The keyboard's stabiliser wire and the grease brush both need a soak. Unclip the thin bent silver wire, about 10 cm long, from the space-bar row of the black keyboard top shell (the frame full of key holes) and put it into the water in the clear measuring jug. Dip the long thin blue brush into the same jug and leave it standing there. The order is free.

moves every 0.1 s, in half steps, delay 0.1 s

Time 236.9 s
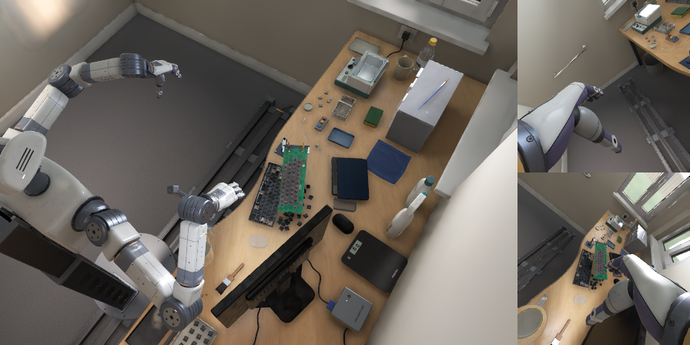C563 R467787369500600500554500584096t515488623i521606624m504606625r487607622l472604602e440794290 L408790494500600500446500416096t515512623i521394624m504394625r487393622l472396602e319774487

hold
Lm500502500
Li498500500m500519499r500511501l500502501
Li496500500m500544485r500542494l502524507
Li495500500m501554462r502563467l506554496
Lm502539457r503549448l507560468
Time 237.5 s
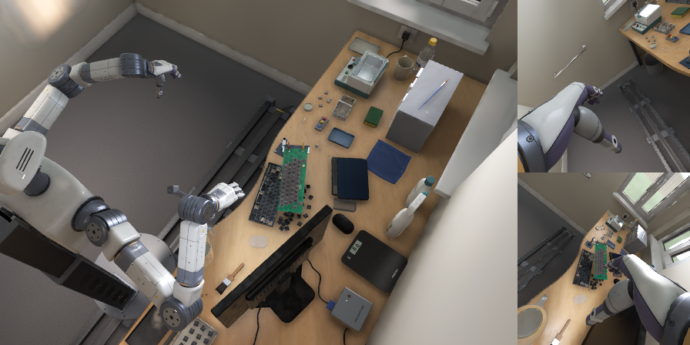C563 R467787369500600500554500584096t515488623i521606624m504606625r487607622l472604602e440794290 L408790494500600500446500416090t515512623i519394624m504418622r487412622l472404606e319774487

Li498500500m502516471l504536455
Lm501503489l501509466
Lm500501494l500499487
Lm500500495r500499495l501500495
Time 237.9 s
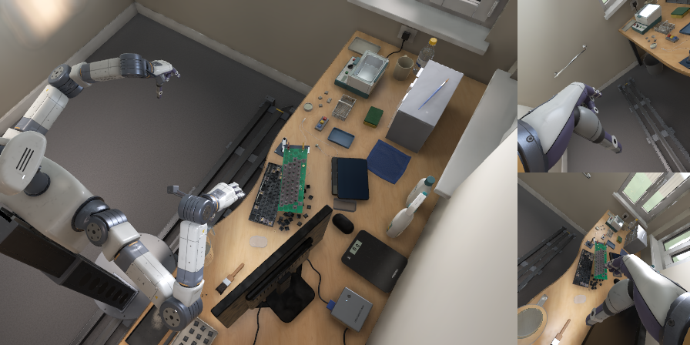C563 R467787369500600500554500584096t515488623i521606624m504606625r487607622l472604602e440794290 L408790494500600500446500416072t515512623i515395624m506456579r490461571l478462564e319774487

Ll501500497 B501500498
B502500493
B505500485
B508500477
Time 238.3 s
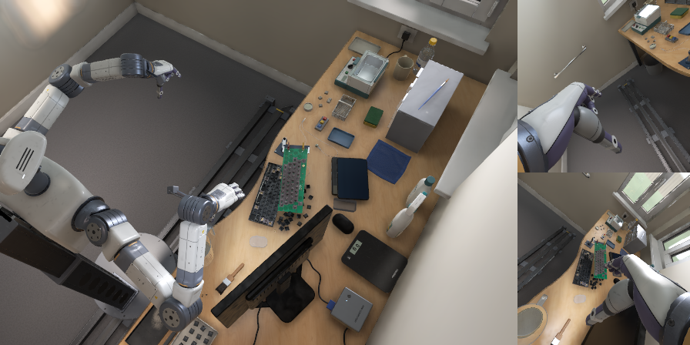C563 R467787368500600500555500583096t515488623i521606624m504606625r487607622l472604602e439794288 L410790494500600500445500417072t515512623i515394624m506456574r490460566l479461560e322774488

B511500470
B513500463
B516501457
B519502450
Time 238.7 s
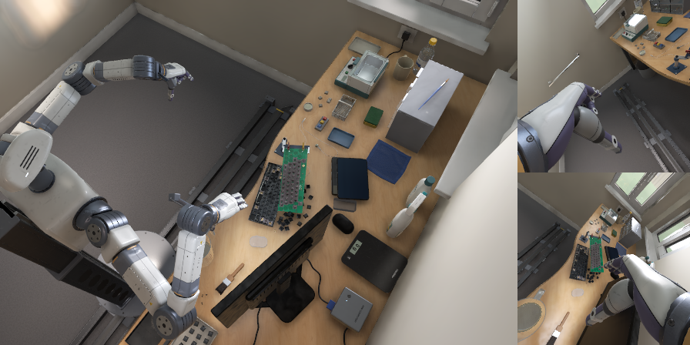C563 R470787358500600500563500577096t515488623i521606624m504606625r487607622l472604602e433794281 L426790489500600500437500422072t515512623i515394624m506456574r490460566l479461560e338774492

B521503445
B524504439
B527505434
B529507429
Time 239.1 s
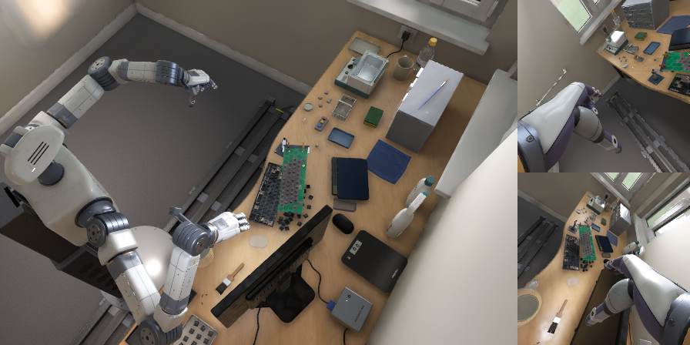C563 R471787344500600500574500567096t515488623i521606624m504606625r487607622l472604602e425794274 L446790480500600500426500432072t515512623i515394624m506456574r490460566l479461560e358774495

B530509425
B531512422
B532515420
B533517417
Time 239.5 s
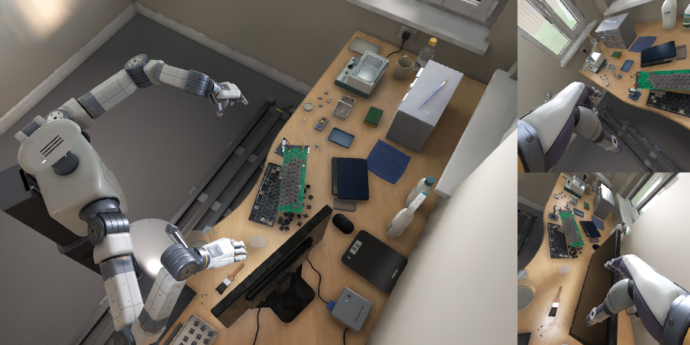C563 R467787322500600500588500547096t515488623i521606624m504606625r487607622l472604602e402794266 L477790460500600500412500453072t515512623i515394624m506456574r490460566l479461560e400774497

B533519416
B531521417
B530523416
B528525416
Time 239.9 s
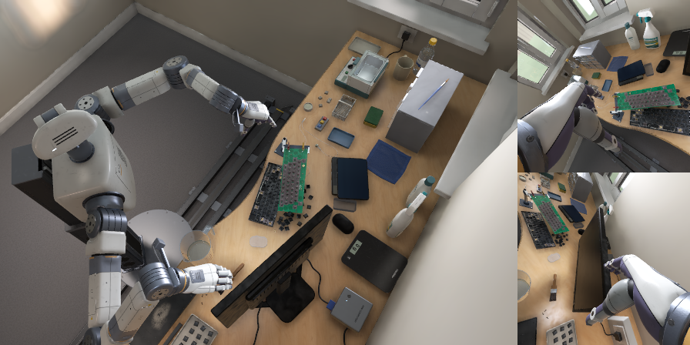C563 R456787306500600500597500523096t515488623i521606624m504606625r487607622l472604602e378794268 L500791436500600500403500477072t515512623i515394624m506456574r490460566l479461560e434774492

B525526419
B523526420
B521526422
B518526427
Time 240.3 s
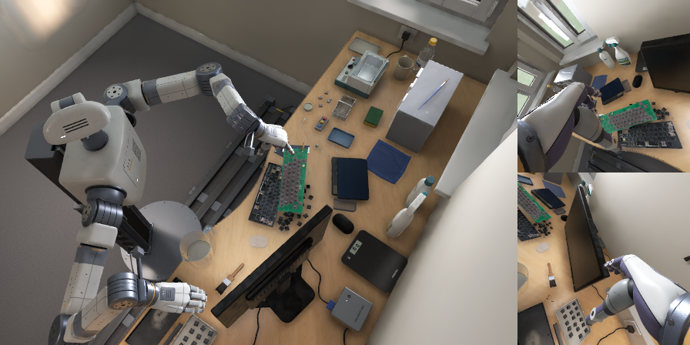C563 R437787295500600500600500498096t515488623i521606624m504606625r487607622l472604602e353794278 L513790411500600500400500502072t515512623i515394624m506456574r490460566l479461560e461774482

B515526429
B512524434
B510521440
B508519446
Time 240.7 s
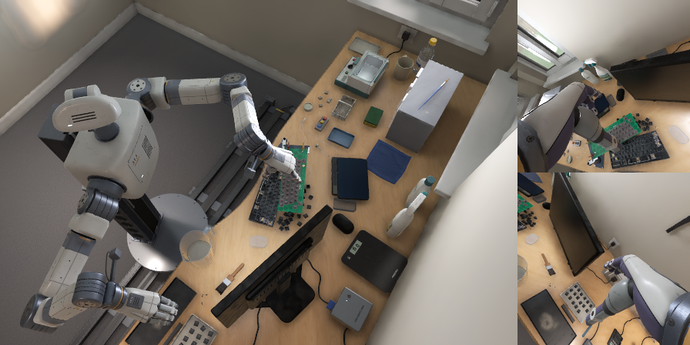C563 R417787292500600500597500478096t515488623i521606624m504606625r487607622l472604602e332794291 L515790390500600500402500522072t515512623i515394624m506456574r490460566l479461560e479774470

B506518450
B505515457
B504512464
B502510472
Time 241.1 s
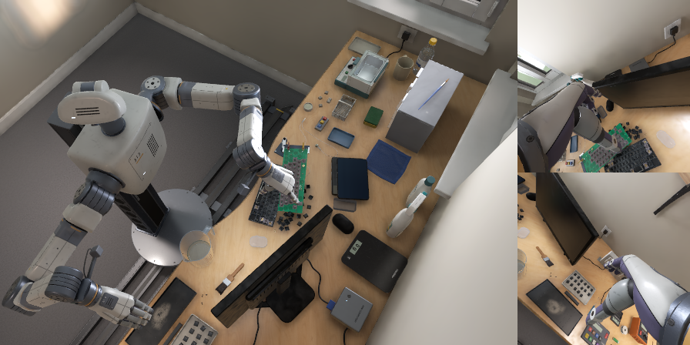C563 R404787292500600500594500465096t515488623i521606624m504606625r487607622l472604602e321794300 L513790376500600500406500535072t515512623i515394624m506456574r490460566l479461560e486774462

B501508478
B501505486
B501502493
hold
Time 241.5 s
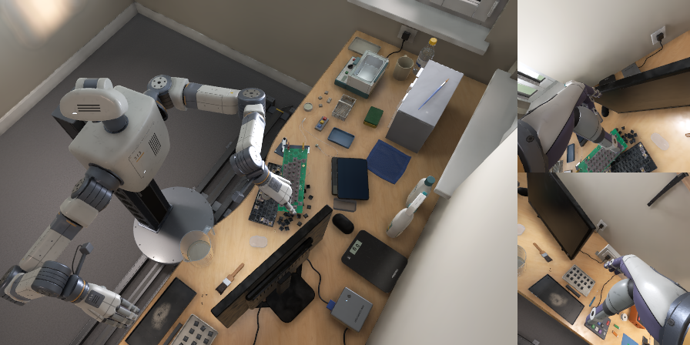C563 R395787292500600500591500459096t515488623i521606624m504606625r487607622l472604602e313794307 L511790369500600500409500541072t515512623i515394624m506456574r490460566l479461560e490774456

hold
hold
hold
hold
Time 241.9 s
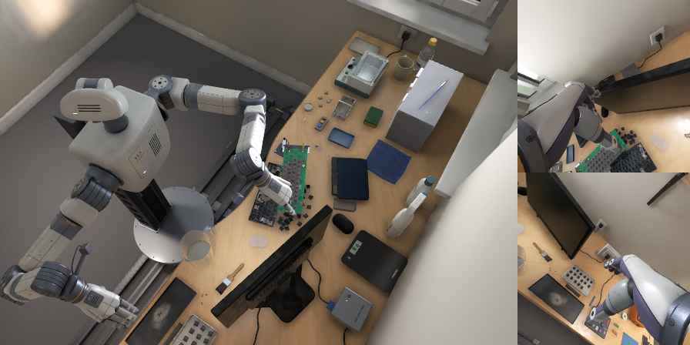C563 R395787292500600500591500459096t515488623i521606624m504606625r487607622l472604602e313794307 L511790368500600500409500541072t515512623i515394624m506456574r490460566l479461560e490774456

hold
hold
hold
Re510512495
Re518518491
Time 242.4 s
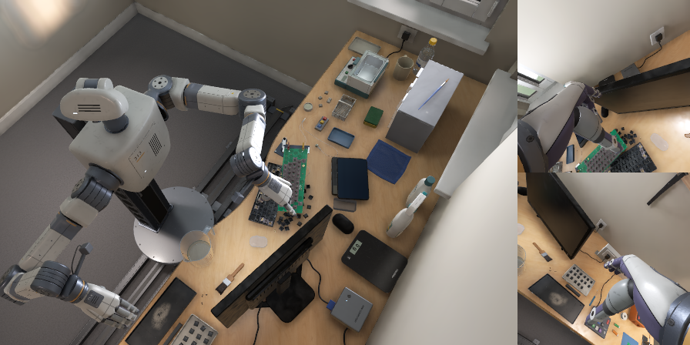C563 R395787292500600500591500459096t515488623i521606624m504606625r487607622l472604602e314795307 L511790368500600500409500541072t515512623i515394624m506456574r490460566l479461560e490774456

Re518520491
Re518520491
Re520518492
Re520518492
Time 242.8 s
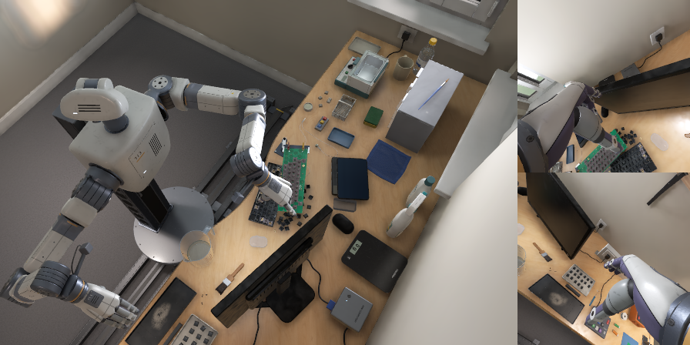C563 R395787292500600500591500459096t515488623i521606624m504606625r487607622l472604602e318799305 L511790368500600500409500541072t515512623i515394624m506456574r490460566l479461560e490774456

R503502503501498498500e519516494 L499504504t500494502i500506502
R513512513504494495500 L495520520500498500500t500488502i500511502
R527522526510488491500 L491540537500496500500t500489501i500512501
R543532540513480486500 L488560559500494500500t500490499i500511497
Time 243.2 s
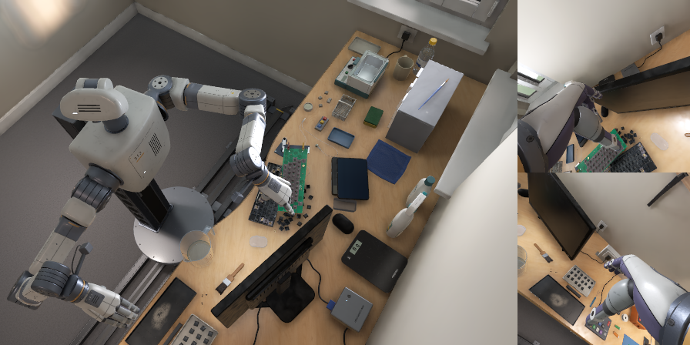C563 R396788293502600501592499460096t515488623i521606624m504606625r487607622l472604602e320802305 L510792370500600500409500541062t515506625i515401626m506456574r490460566l479461560e491775457

R554540551517474481500 L485574573500492500500t500492495i500510491
R557544556519472477500 L483582579500490500500t500490489i501513483
R557546556520472477500 L481586578500490500500t501489484i501510486
R557548556520472477500 L481584578502490501500t501490487i501509492e500548580
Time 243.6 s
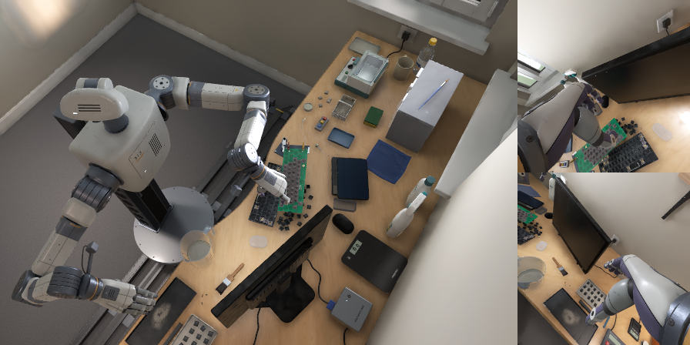C563 R407795303512598513596491475096t515488623i521606624m504606625r487607622l472604602e319807307 L507805383501600500407501536039t516492620i516419616m506456574r490460566l479461560e493785471

R558548554520472477500 L481582578501490503500t501488492i501509498e495542581
R559548554519472477500 L483582579501490503500t500490497i501512499e491540581
R561548557519472477500 L483586581500490500500t501489499i501512500
R561546557519472477500 L483582579500492500500i501511500
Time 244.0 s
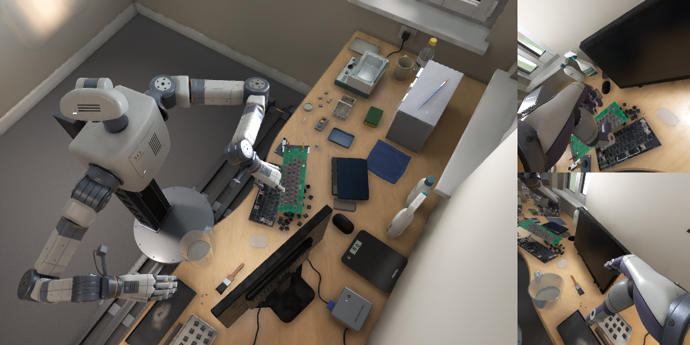C563 R420806316524592531597477494096t515488623i521606624m504606625r487607622l472604602e319815310 L503824401500600500404500529016t517476606i517434608m506456574r490460566l479461560e491796491

R559546556520474477500 L481582578502492501500t501495500i501505500
R560546559520474477500e518514496 L481582578502490501500t500495500i500504500
R561546561519472477500 L482584576500490500500t500493500i500502500
R561546563519472477500 L484584571500490500500t500501499i501504499l500500499
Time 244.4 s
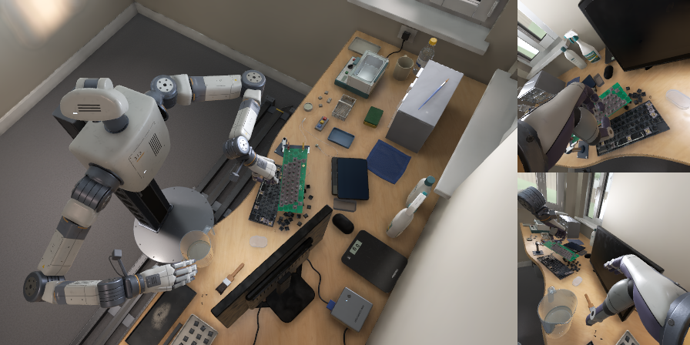C563 R432814329529582549592462508096t515488623i521606624m504606625r487607622l472604602e323818309 L499841417500600500403500522004t518468607i518442608m506456574r490460566l479461560e485804507

R562546566515474480500e557542494 L486584565500492500500t501496496i502509495m500500497r500500497l500500498e466520562
R565544569501478490500e572534487 L487584555500494500500t500498500i500499500m500500501r499500500l500499500
R567540576485480501500e586512472 L491586545499496502500i499497501m500500501r500500501l500500501
R566538580474482508500e598500466 L494586530t499501501i499498501l500500501
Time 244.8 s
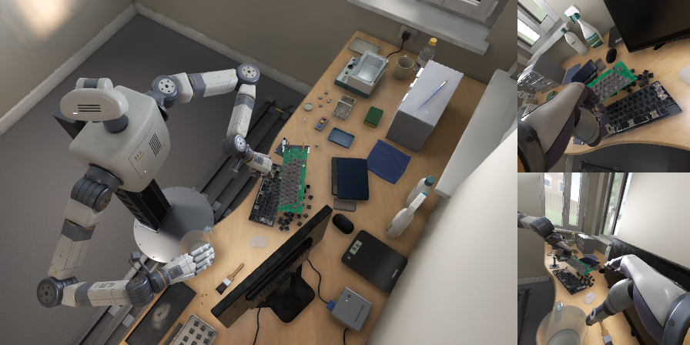C563 R445823343528576558585453522096t515488623i521606624m504606625r487607622l472604602e337824306 L496858429500600500402500517000t518464605i519445606m506457574r490460565l479461559e479808518

R565536582469484510500e612510477 L496586518500498500500t500496497i501506497m500500498r500499498l500500498
R567536582466486512500e627524493 L498586506t500501500i500499501m499500500r500499500l501500500
R568536585466486512500 L499582502t500500501m500500501r500500501l500500501
R566536591466486512500 L502566501l500500501
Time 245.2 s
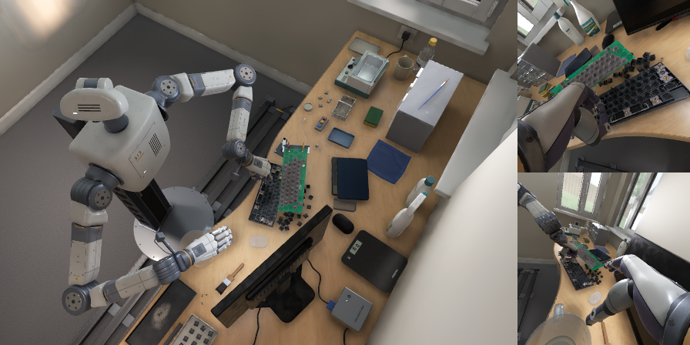C563 R458831359515589543585465540096t515488623i521606624m504606625r487607622l472604602e362827304 L496875432500600500401500516000t518463605i519445607m506456573r490459565l479461559e476814519

R567536593466484512500 L502546501
R565534592467484510500 L500528500
R567536593467484510500 L498518499t500499500
R567536595467484510500 L500510500
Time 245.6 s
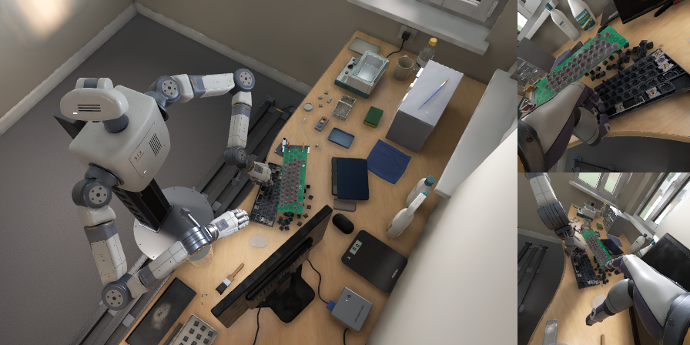C563 R470839377504597523581483556096t515488623i521606624m504606625r487607622l472604602e390831313 L496884432500600500401500516000t518464606i519443608m506456575r490460566l479461560e474817518

R565536594466484512500 L500506500
R558542583466486512500
R547550571470486509500
R534560550482490504500
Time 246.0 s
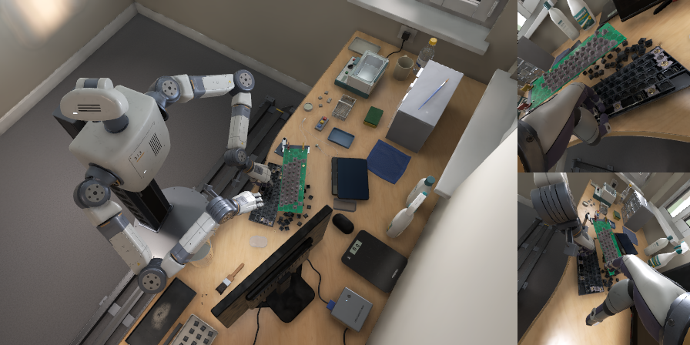C563 R482847394495600500575504566096t515488623i521606624m504606625r487607622l472604602e413828327 L496885432500600500401500516000t518463606i519443608m506456575r490460566l479461560e474818518

R522568533493496502500
R512578515
R504582506
R500586500
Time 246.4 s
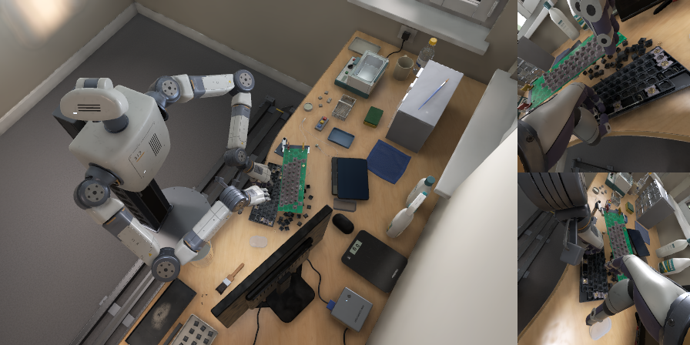C563 R486859400493600494573509568096t515488623i521606624m504606625r487607622l472604602e415831332 L496885432500600500401500516000t518463606i519443608m506456575r490460566l479461560e474818518

R500582500
R500566500
R500546500
R500528500
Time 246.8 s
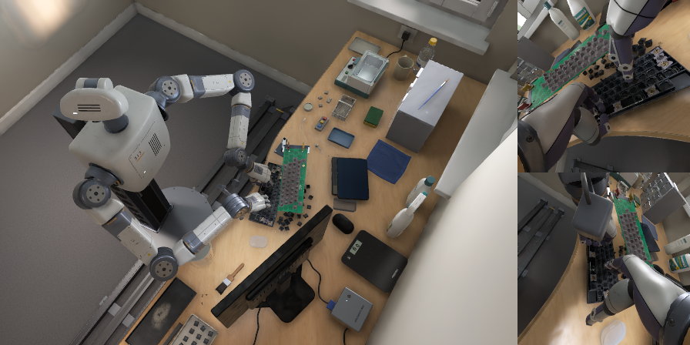C563 R487875400493600494573509568096t515488623i521606624m504606625r487607622l472604602e411837334 L496885432500600500401500516000t518463606i519443608m506456575r490460566l479461560e474818518

R500520500
R500510500
R500506500
hold
